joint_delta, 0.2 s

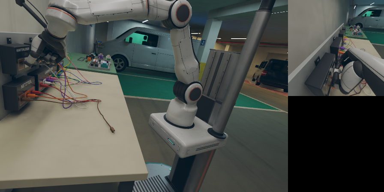R joints 6 22 87 -70 69 116, 738 -236 1045, 52 -15 -84, -29 -96 0, 0, tips 22 52 154, 26 84 156, 9 64 89, -15 61 79, -32 59 72. Torso joints 448. Base. Camera 647 534 1210, -50 -80 -31, -86 47 18

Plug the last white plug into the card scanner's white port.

R499491512500495502501t507530483i506470481m500500500r500500500l500500501 B500500500
